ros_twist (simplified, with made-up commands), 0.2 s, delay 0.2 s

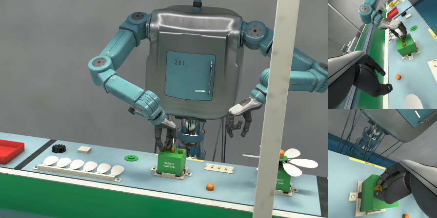R 371 -36 101, 0 0 -100, -83 55 0, 12, tips 15 32 124, 24 60 124, 6 59 124. L 407 231 203, 1 0 -100, -47 88 0, 16, tips 15 -25 124, 16 -68 125, 7 -44 74. Base. Camera 2046 339 810, -93 -21 -31, -24 97 5

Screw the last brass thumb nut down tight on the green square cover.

right_twist: {linear: {x: -0.001, y: -0.002, z: -0.002}, angular: {x: -0.03, y: -0.01, z: 1.97}}
right_gripper: {position: 0.017}
right_thumb: {thumb_x: -0.003, thumb_y: -0.007, thumb_z: 0.001}
right_index: {index_x: 0.001, index_y: 0.008, index_z: 0.000}
right_middle: {middle_x: 0.000, middle_y: 0.000, middle_z: 0.000}
left_twist: {linear: {x: 0.000, y: 0.000, z: 0.000}, angular: {x: 0.00, y: 0.00, z: 0.00}}
left_gripper: {position: 0.015}
left_thumb: {thumb_x: 0.000, thumb_y: 0.000, thumb_z: 0.000}
left_index: {index_x: 0.000, index_y: 0.000, index_z: 0.000}
left_middle: {middle_x: 0.000, middle_y: 0.000, middle_z: 0.000}
cmd_vel: {linear: {x: 0.000, y: 0.000}, angular: {z: 0.00}}
